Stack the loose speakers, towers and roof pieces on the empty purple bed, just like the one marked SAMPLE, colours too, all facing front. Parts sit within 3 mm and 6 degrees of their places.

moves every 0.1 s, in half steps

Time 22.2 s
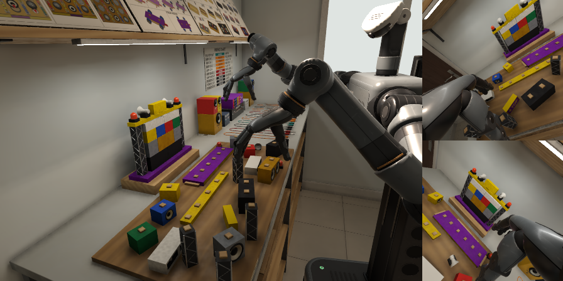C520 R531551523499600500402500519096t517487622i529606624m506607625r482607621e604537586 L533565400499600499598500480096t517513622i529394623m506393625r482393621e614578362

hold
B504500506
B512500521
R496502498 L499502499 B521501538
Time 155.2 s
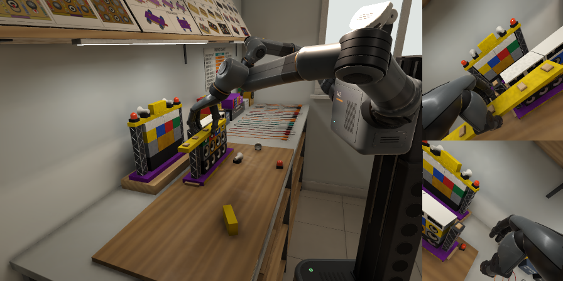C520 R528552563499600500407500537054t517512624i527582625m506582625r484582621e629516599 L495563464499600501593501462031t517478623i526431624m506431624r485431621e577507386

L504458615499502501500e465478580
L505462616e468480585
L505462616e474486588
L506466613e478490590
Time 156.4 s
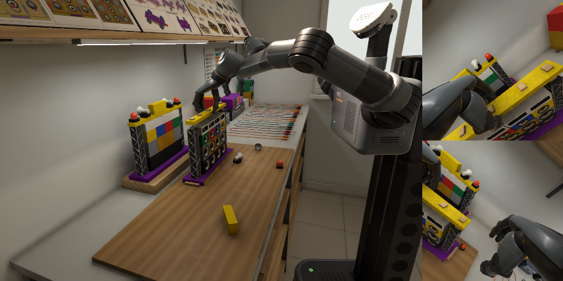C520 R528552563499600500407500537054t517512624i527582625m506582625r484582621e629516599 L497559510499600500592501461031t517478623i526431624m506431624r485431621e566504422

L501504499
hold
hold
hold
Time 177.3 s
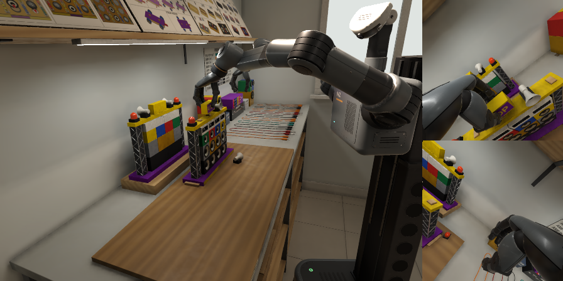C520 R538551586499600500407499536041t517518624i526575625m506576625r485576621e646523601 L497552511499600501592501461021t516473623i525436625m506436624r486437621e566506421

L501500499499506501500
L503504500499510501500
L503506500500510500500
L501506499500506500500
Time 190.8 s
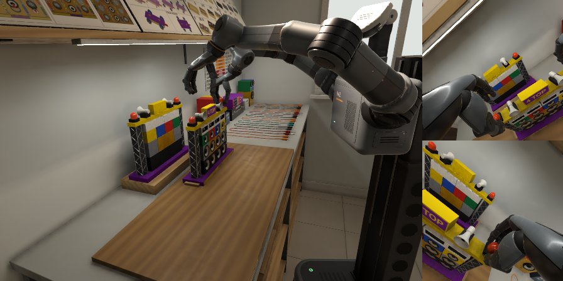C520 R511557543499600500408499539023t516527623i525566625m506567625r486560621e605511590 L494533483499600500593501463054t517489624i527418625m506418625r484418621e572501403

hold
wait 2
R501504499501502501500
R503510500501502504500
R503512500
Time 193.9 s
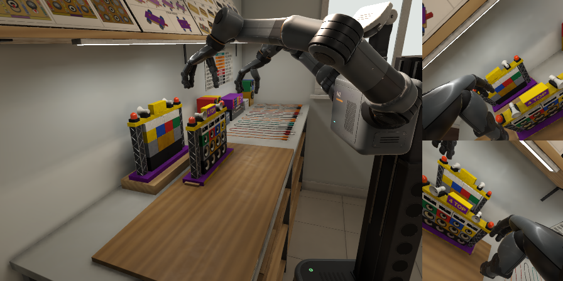C520 R542545530498600500412498547058t516509624i527584625m506584625r484584621e616507592 L494528483499600500593501463084t517504624i528404625m506403625r483403621e573499405

R544514480
R521508491500502497500
R506504497
hold
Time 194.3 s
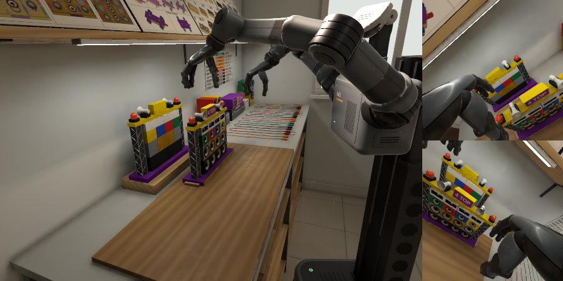C520 R548547527499600500413499549058t516509624i527584625m506584625r484584621e617506592 L494528483499600500593501463084t517504624i528404625m506403625r483403621e573499405

hold
hold
hold
hold
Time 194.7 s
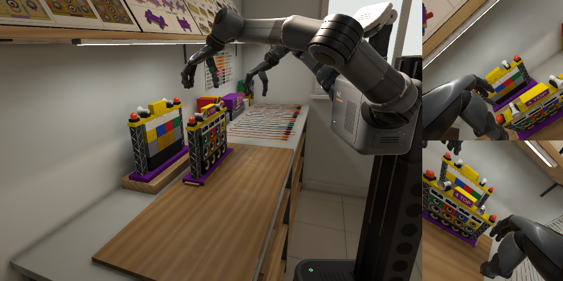C520 R548547527499600500413499549058t516509624i527584625m506584625r484584621e617506592 L494528483499600500593501463084t517504624i528404625m506403625r483403621e573499405

hold
hold
hold
hold
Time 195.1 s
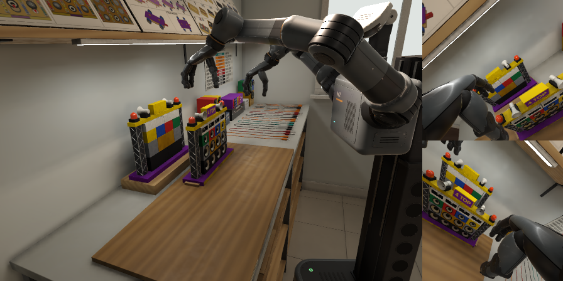C520 R548547527499600500413499549058t516509624i527584625m506584625r484584621e617506592 L494528483499600500593501463084t517504624i528404625m506403625r483403621e573499405

done
